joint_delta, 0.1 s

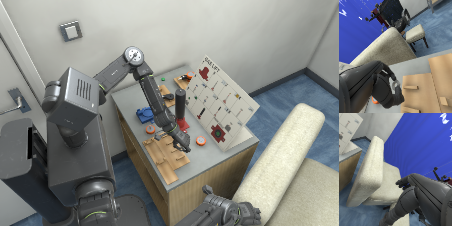R joints -4 133 -1 123 97 -33 46, 466 -326 1046, 0 0 -100, 100 0 0, 81, tips 13 -10 103, 18 89 104, 3 90 105, -11 90 102, -24 88 86. L joints 96 45 -128 122 36 -34 63, 439 95 805, 0 0 -100, -72 69 0, 10, tips 15 -23 91, 15 -54 92, 5 -37 53, -8 -34 48, -18 -35 43. Torso joints 671. Base. Camera 191 -519 1865, 19 61 -77, 95 -31 -1

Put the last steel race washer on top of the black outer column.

R500500500500500501500500 L616545518575612412536490t500496498i501505497m500500500r500500500l500501500 B500500500
